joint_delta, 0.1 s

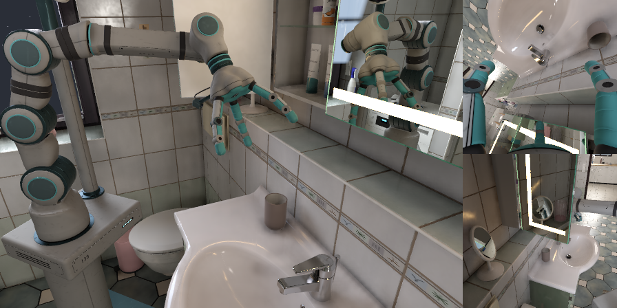R joints -33 -2 7 90 -32 67 -22, 602 151 1243, 53 -23 -82, 44 90 3, 184, tips 0 -106 179, 91 53 179, -91 53 179. Camera 816 -493 1500, -36 84 -41, 92 38 -2

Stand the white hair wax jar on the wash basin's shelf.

R476464516527466445718500t500500500i500500500m500500500
